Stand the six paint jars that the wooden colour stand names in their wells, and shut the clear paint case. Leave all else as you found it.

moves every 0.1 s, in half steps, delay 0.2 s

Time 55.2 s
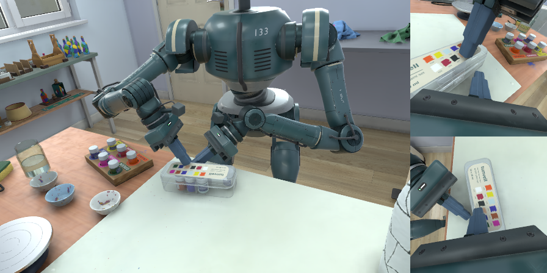C529 R478605420543589487472499404000e413582485 L479615429417549472467499594000e592618452

R499538502 L526498509
R499536502 L511498503
hold
hold
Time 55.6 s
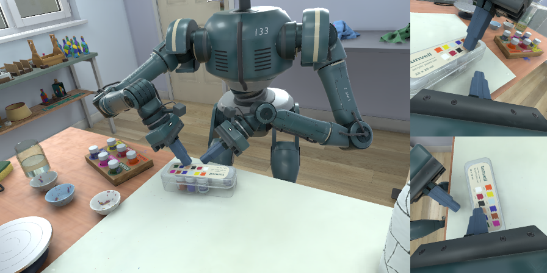C529 R478606420543589485472498404000e413582486 L487613432417549472467499594000e600618454

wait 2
L497502497
hold
L497502497
hold
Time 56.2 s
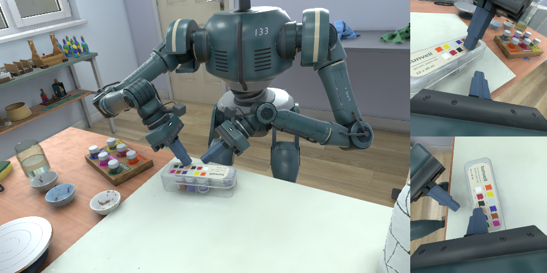C529 R478606420543589485472498404000e413583486 L487613432417549472467499594000e600618454

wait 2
R499500502502500501500 L513494494501500498540
R499466502502502499540 L529486491501500496540
R494442508499512498540 L550474487502502493540
R484440517498522501540 L568466484503502491540
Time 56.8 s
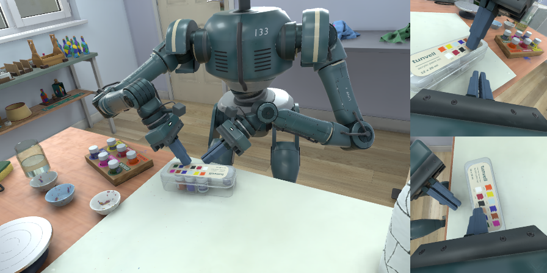C529 R477605421543589486471499404000e412582486 L489613431418550472467499594008e601617453

R473456523500530500540 L576462481505502488540e565446466
R470464526502534499540 L576464481505504488540
R471468528502536499540 L570468483503502489540
R471468528502534499540 L558472485502502491540
